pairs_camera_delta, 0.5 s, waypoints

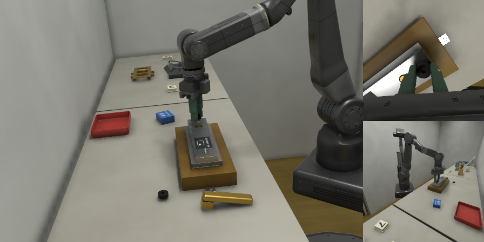R 47 -18 1197, 8 92 38, 47 -38 80, 24. Base. Camera 1394, -9 -92 -39

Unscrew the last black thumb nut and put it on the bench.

position x=+0 y=+0 z=+0 rotation rx=-2.3 ry=-24.5 rz=-10.3 grip=+15 | base forward=+0 left=+0 turn_left=+0.0
